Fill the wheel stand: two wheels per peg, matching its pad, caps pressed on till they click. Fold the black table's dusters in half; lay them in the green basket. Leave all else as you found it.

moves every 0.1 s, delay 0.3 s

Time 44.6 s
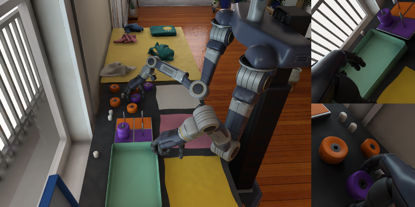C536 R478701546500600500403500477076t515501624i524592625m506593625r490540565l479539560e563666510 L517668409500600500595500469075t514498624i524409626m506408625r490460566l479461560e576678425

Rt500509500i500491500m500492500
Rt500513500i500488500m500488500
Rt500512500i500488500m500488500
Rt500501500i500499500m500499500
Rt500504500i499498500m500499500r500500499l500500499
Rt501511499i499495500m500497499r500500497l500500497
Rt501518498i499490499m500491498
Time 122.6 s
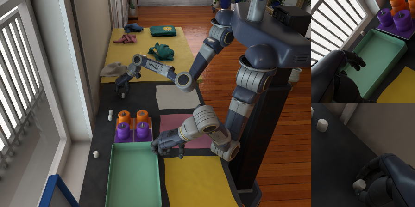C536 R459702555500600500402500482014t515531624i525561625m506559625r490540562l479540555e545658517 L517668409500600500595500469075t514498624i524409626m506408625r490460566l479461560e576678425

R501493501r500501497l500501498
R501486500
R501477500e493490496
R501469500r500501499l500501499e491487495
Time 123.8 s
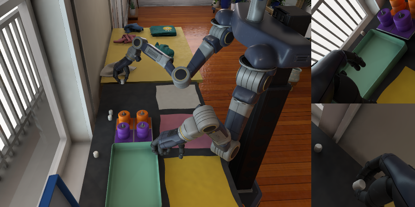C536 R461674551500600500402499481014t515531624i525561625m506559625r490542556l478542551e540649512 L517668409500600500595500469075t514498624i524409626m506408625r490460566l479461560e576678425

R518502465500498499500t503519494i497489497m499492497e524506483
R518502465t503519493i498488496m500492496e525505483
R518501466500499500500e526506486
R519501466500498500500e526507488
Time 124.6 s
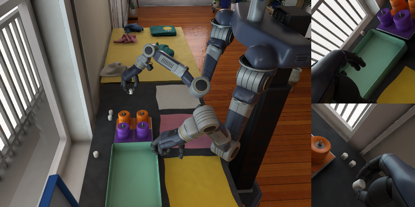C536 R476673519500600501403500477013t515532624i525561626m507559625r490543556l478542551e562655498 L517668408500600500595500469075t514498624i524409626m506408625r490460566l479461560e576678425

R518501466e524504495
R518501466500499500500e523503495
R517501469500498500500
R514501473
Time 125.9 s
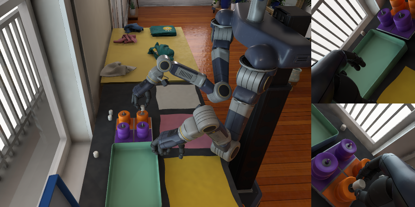C536 R490675489500600500404500472013t515532623i525561626m507559625r490543556l478542551e582658494 L517668409500600500595500469075t514498624i524409626m506408625r490460566l479461560e576678425

R500501502499500501500
R501502502498500501500
R501501502498500501500
R501501501498500502500
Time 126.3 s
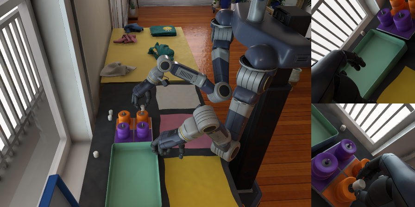C536 R490675489500600500404499472013t515532623i525561626m507559625r490543556l478542551e583659494 L517668408500600500595500469075t514498624i524409626m506408625r490460566l479461560e576678425

R501502501
R501503501499500501500
R501503501
R501504501499500500500
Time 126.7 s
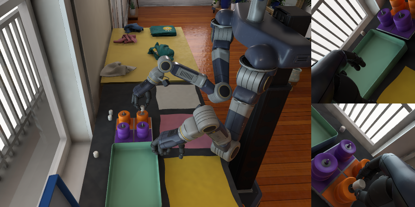C536 R490676490497600497404497472013t515532623i525561626m507559625r490543556l478542551e584660495 L517668408500600500595500469075t514498624i524409626m506408625r490460566l479461560e576678425

R501505501
R501505501
R501504501
Rt503519494i497487495m499493497
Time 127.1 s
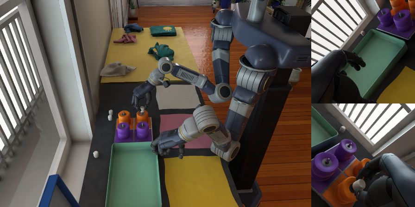C536 R490678490497600496404496472013t515532623i525561626m507559625r490543556l478542551e585661496 L517668408500600500595500469075t514498624i524409626m506408625r490460566l479461560e576678425

hold
R501500501t503513497i497491497m499496499
hold
Rt503514496
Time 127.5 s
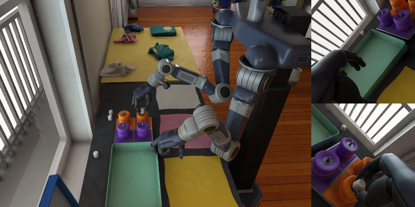C536 R490679490497600496404496472013t515532624i525561626m506559625r490543556l478542551e585662497 L517668408500600500595500469075t514498624i524409626m506408625r490460566l479461560e576678425

Ri498490496m500496498
R501500501t502515495
R501501501m500495498
R501503501t502516495i499489496
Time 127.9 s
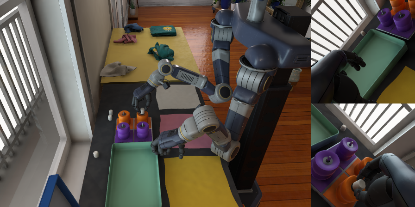C536 R490679490497600496404496472014t516531624i523562626m506559625r490543556l478542551e585662497 L517668408500600500595500469075t514498624i524409626m506408625r490460566l479461560e576678425

R501504501
Rt501517494i498488496
Rt502519493i497487495m500494497
R500503501m500493497
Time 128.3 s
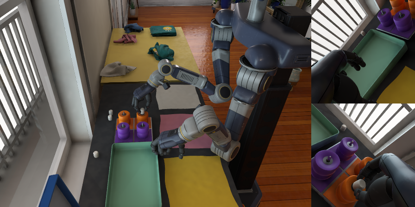C536 R490680490497600496404496472013t516532624i524562625m506558625r490543556l478542551e585662497 L517668409500600500595500469075t514498624i524409626m506408625r490460566l479461560e576678425

Ri498487496
Rt502519494m500494498
hold
R501504501
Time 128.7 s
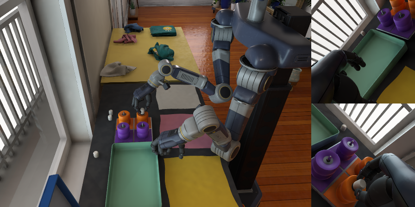C536 R490680489497600496404496472013t516532624i523561625m506558624r490543556l478542551e585662497 L517668408500600500595500469075t514498624i524409626m506408625r490460566l479461560e576678425

R501505501
R501506501
R500506501
hold
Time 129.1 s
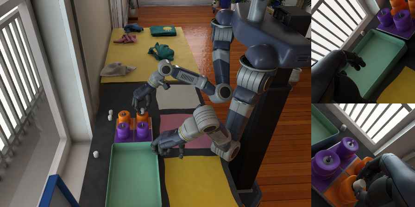C536 R490680489497600496404495472013t515532624i524561625m506558625r490543556l478542551e585663497 L517668409500600500595500469075t514498624i524409626m506408625r490460566l479461560e576678425

hold
R501506501t502523492i497486495m500493497e503499500
Rt504533485i496480492m500487494
R501507501t504534483i496480491m500487493
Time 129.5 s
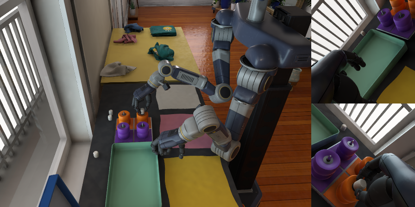C536 R490681490496600495404495472012t515532624i524561625m506558625r490543556l478542551e585663498 L517668408500600500595501469075t514498624i524409626m506408625r490460566l479461560e576678425

R501508501t504536483i496478491m499485493
R501508501
hold
hold
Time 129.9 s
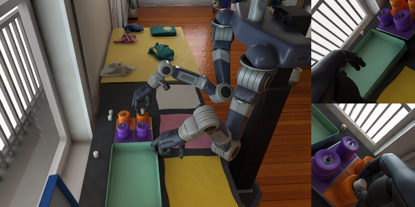C536 R490681489496600495404495472011t515533623i523561625m506558624r490543556l478542551e586662497 L517668409500600500595501469075t514498624i524409626m506408625r490460566l479461560e576678425

hold
R500509503
hold
R500510503i499480492m502484492
R500511503
hold
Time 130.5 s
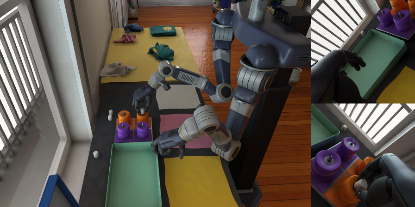C536 R490681489496600495404495472011t514533623i522561625m503557624r490543556l478542551e586662497 L517668408499600500595501469075t514498624i524409626m506408625r490460566l479461560e576678425

hold
hold
R502507499t501530487i495484494m496488493
R502504499t500523491i495488495m497491495
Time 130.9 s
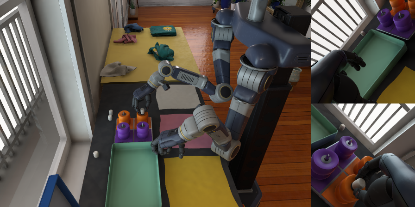C536 R489681490495600495404494473011t518532624i526560625m509557625r490543556l478542551e586662498 L517668409499600500595501469075t514498624i524409626m506408625r490460566l479461560e576678425

R502501500t501519494i496490497m498492497
R501499501t502516495i497491497m500494497
R501498501t502513497i498492498m500495498
Rt502512497m500496498
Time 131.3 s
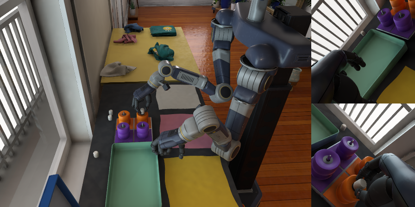C536 R489681490497600496404495472012t515532624i524561625m506557625r490543556l478542551e586662497 L517668408500600500595500469075t514498624i524409626m506408625r490460566l479461560e576678425

Rt501511497i498493498
Rt501510497m500497498
Rt501509497i499493498
R501498501
R501497501i499494498
R501496501t501508498m500497499
R501495501i498494498
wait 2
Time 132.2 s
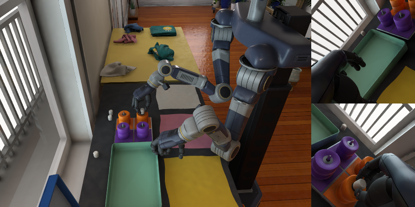C536 R489680490497600496404496472013t515531624i525561626m506558625r490543556l478542551e585662497 L517668408500600500595500469075t514498624i524409626m506408625r490460566l479461560e576678425

Rt501507499i499495499m500498499
Rt500502500i500498500m500499500
Rt500499500i500501500m500501500
Rt500498499i500502499m500502499
Rt500497499i500503499m500503499
Rt500496500i500504500m500504500
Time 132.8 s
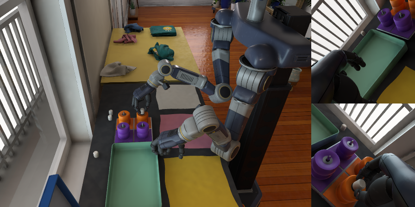C536 R489680490497600496404496472015t515530625i525562626m506559626r490543556l478542551e585662497 L517668409500600500595500469075t514498624i524409626m506408625r490460566l479461560e576678425

R501500501t500489500i499511500m500515500r500498504l501498503
Rt500492500m500513500r500499504l500499503
Rr500498507l501498505
Rm500502500r500500504l500499503
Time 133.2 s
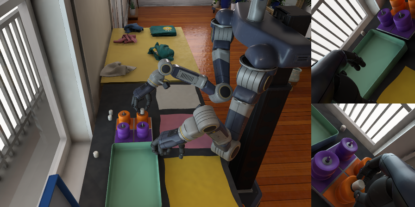C536 R489679490497600496404496472023t515526624i525566626m506563625r490543556l478542551e585661497 L517668408500600500595500469075t514498624i524409626m506408625r490460566l479461560e576678425

Rr500500503
Rr500500502l500500502
Rr500500502
Rr500500502
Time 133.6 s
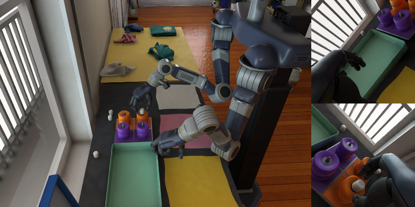C536 R489679490497600496404496472040t515519624i524575625m506574625r490541563l478540556e585661497 L517668409500600500595500469075t514498624i524409626m506408625r490460566l479461560e576678425

Rr500500502l500500502
R501499501
R501494501501500500500r500499501l501500501
R500487501502500499500
R497482502502500498500
R492480505502501498500
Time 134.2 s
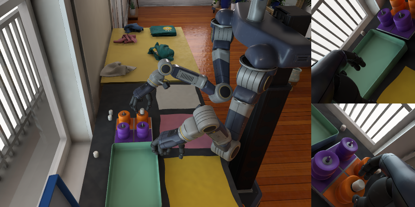C536 R489678490497600496404496472040t515519624i524575625m506574625r490541566l478539559e585661496 L517668409500600500595500469075t514498624i524409626m506408625r490460566l479461560e576678425

R485486509502501499500
R480493513501501499500e478488494
R474497516500502500500e475488497
R469499518500502500500e472490501
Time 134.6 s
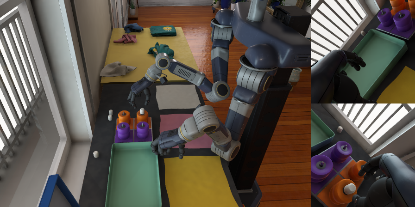C536 R486671492500600500404500473040t515519624i524575625m506574625r490540566l479540559e577656493 L517668408500600500595501469075t514498624i524409626m506408625r490460566l479461560e576678425

R466501520500502500500e469490504
R465501521500502501500e469489505
R465500521500503501500
R465500521500503501500
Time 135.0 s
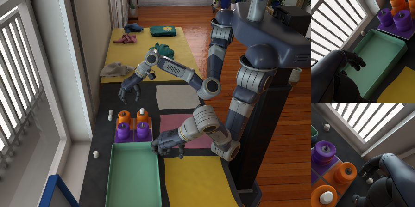C536 R472671500501600500403501476040t515519624i524575625m506574625r490540566l479540559e565651493 L517668408500600500595501469075t514498624i524409626m506408625r490460566l479461560e576678425

R465501521499502501500
R466503520499502501500
R471511517500502500500
R478520513500502501500
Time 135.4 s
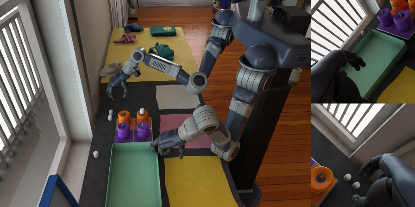C536 R456671509500600500402500479040t515519624i524575625m506574625r490540566l479540559e551645497 L517668408500600500595501469075t514498624i524409626m506408625r490460566l479461560e576678425

R488527508
R496530504e501508506
R500529502
R502527500
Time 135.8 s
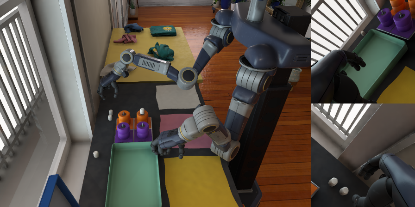C536 R446680515500600500402500482040t515519624i524575625m506574625r490540566l479540559e544645504 L517668409500600500595500469075t514498624i524409626m506408625r490460566l479461560e576678425

R502521501
R501513501
R501506501
hold
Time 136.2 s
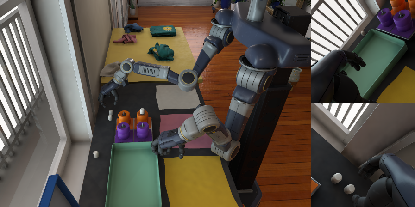C536 R446691515500600500402500482040t515519624i524575625m506574625r490540566l479540559e546649505 L517668408500600500595500469075t514498624i524409626m506408625r490460566l479461560e576678425

hold
hold
R500504501
R500510501
R501514501
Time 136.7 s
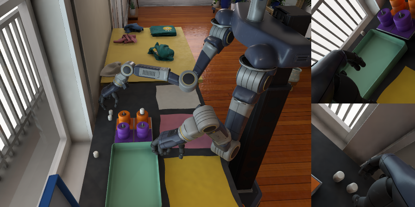C536 R446693515500600500402500482040t515519624i524575625m506574625r490540566l479540559e546650506 L517668408500600500595500469075t514498624i524409626m506408625r490460566l479461560e576678425

R501514501
R500512501
R501510501
R501506501
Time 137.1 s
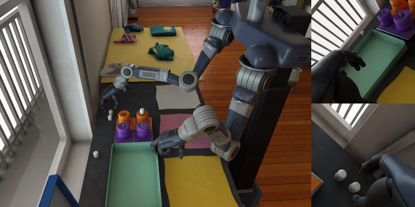C536 R446698515500600500402500482040t515519624i524575625m506574625r490540566l479540559e547652507 L517668409500600500595500469075t514498624i524409626m506408625r490460566l479461560e576678425

hold
hold
hold
Rt500504500i500495500m500495500
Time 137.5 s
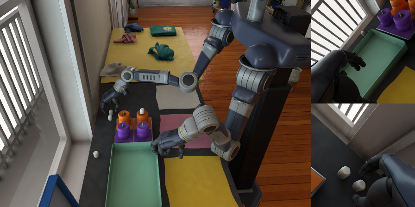C536 R445702515500600500402500482040t515519624i524575625m506574625r490540566l479540559e547653508 L517668409500600500595500469075t514498624i524409626m506408625r490460566l479461560e576678425

hold
Rt500504500i500495500m500495500
Rt500504500i500494500m500495500
Ri500495500m500495500
Rt500503500i500494500m500495500
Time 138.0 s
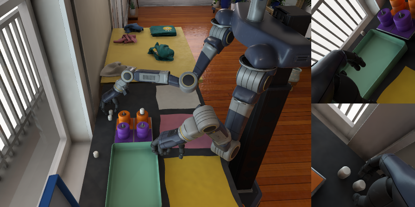C536 R446702515500600500402500482032t515523624i524570625m506569625r490540566l479540559e547653508 L517668409500600500595500469075t514498624i524409626m506408625r490460566l479461560e576678425

Rt500504500i500494500m500495500
Ri500494500m500495500
Rt500504500i500494500m500495500
Rt500501500i500498500m500495500
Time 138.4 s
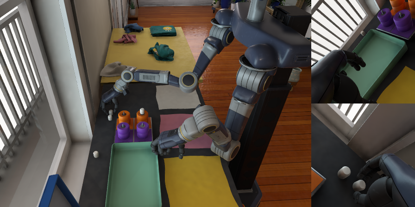C536 R446702515500600500402500482022t515526624i524563626m506563625r490540566l479540559e547653508 L517668408500600500595500469075t514498624i524409626m506408625r490460566l479461560e576678425

Rt500499500m500495500
Rt500504499i499496499m500498499
Rt501513497i499492498m500496498r500500498l500500499
Rt501518495i498491497m499495497r500500497l500500497
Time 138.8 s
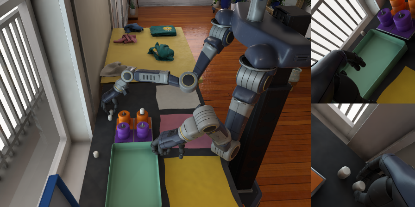C536 R445701515500600500402500482017t515527625i524560626m506558626r490540566l479540559e547653508 L517668408500600500595500469075t514498624i524409626m506408625r490460566l479461560e576678425

hold
Rt502517496i498491497m499493497r500500497l501500497
Ri498490497r500500497
Rl501501498
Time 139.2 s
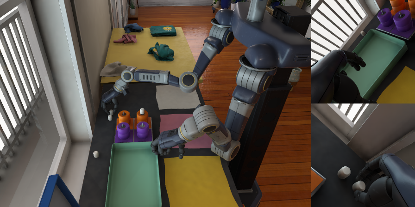C536 R446702515500600500402500482014t514529624i524559626m506558625r490540564l479540557e547653508 L517668408500600500595500469075t514498624i524409626m506408625r490460566l479461560e576678425

Rt502517495i498489496r500500497l500500498
R501496501
R501490501r500501497l500500498
R501482500t503518494m500493496l500501498
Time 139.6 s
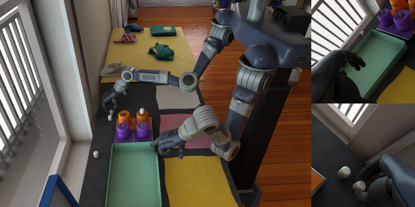C536 R446701515500600500402500482014t514529624i524558626m506557625r490540560l479540554e547653508 L517668408500600500595500469075t514498624i524409626m506408625r490460566l479461560e576678425

R501474501r500501498e495489493
R501468501t503519494i498489496m500492496r500501498l500501499
R501465501l500501499
R501463500i497488496r499501499
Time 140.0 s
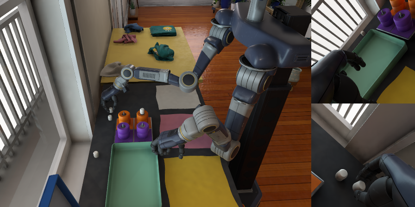C536 R446694515499600500402499482013t515529624i524558626m506557625r490541558l479541552e546650506 L517668409500600500595500469075t514498624i524409626m506408625r490460566l479461560e576678425

R501462500r499502499
R506466496500499499500
R513472488500498499500e504489488
R520482481500497500500
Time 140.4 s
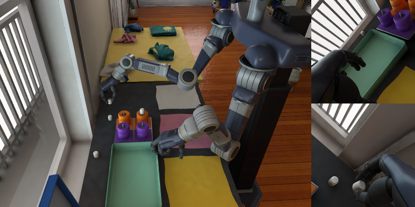C536 R446678515499600500402499482013t515529624i524559626m506557625r490542556l478542551e544645503 L517668408500600500595500469075t514498624i524409626m506408625r490460566l479461560e576678425

R525493476500495500500
R527501474500495500500t503520494i498487495
R527502474500495500500t503522493i498486495
R527503474500495500500
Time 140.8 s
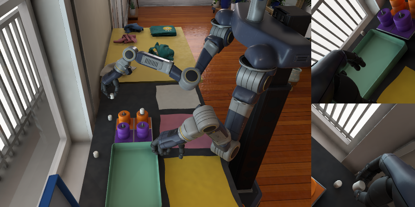C536 R453670506500600500403500477013t515529624i524559626m506557625r490543556l478542551e549644498 L517668408500600500595500469075t514498624i524409626m506408625r490460566l479461560e576678425

R527503474500495499500e523506491
R527502473500495499500e523505491
R527502473500495500500e523506493
R527503474500495500500
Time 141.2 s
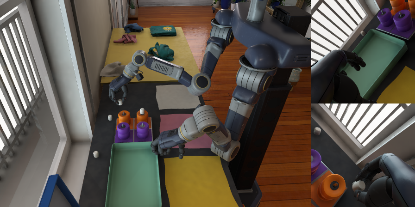C536 R465672494500600500405500470013t515530624i525558626m506557625r490543556l478542551e560648493 L517668408500600500595500469075t514498624i524409626m506408625r490460566l479461560e576678425

R527502474500495500500
R527502474500495500500
R527503474499495499500i496486494
R525503475499495499500
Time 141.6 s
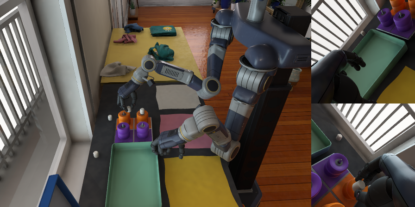C536 R476673482499600501407500462013t515530624i525558626m506557625r490543556l478542551e571651491 L517668408500600500595500469075t514498624i524409626m506408625r490460566l479461560e576678425

R523502478500496500500e517502498
R518501483500497500500e514500498
R513500488500497500500
R508500494
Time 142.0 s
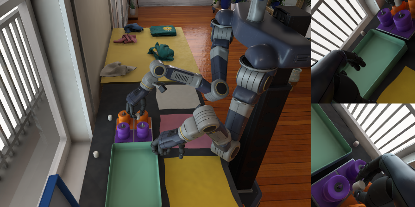C536 R487674470500600500410500456013t515530624i524558626m506557625r490543556l478542551e579654490 L517668408500600500595500469075t514498624i524409626m506408625r490460566l479461560e576678425

hold
hold
R501499501
hold
